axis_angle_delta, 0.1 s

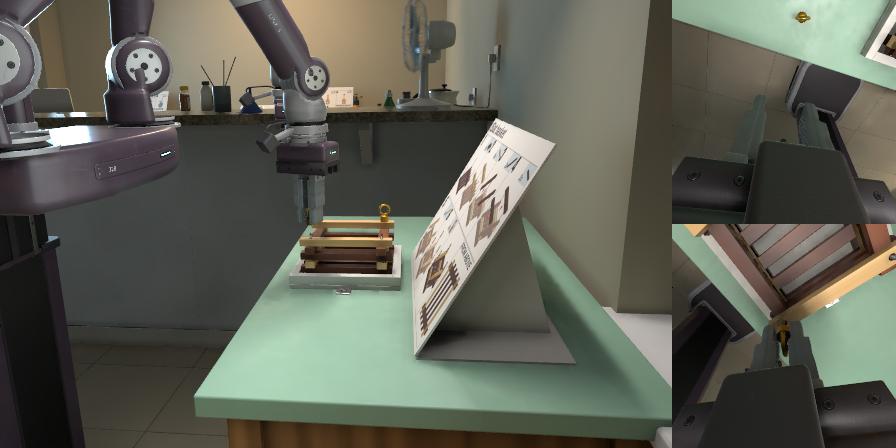R 390 87 119, 0 0 -100, 92 -38 0, 14. L 298 361 172, -1 -1 -100, 13 -99 0, 36. Base. Camera 565 -816 338, -14 96 -25, 99 14 -2

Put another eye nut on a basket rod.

right position: -0.1 -0.3 -0.4; gripper: 0.0
left position: 0.0 0.0 0.0
base: 0.0 0.0 0.0
